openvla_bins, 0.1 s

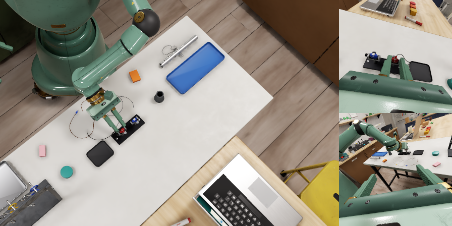R -563 -165 1414, 92 29 27, -23 94 -26, 110. L -181 48 1501, 54 77 34, -71 63 -30, 22. Camera 1510, 10 -34 -94

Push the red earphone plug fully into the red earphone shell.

128 128 128 128 128 128 255 126 125 126 128 128 128 51
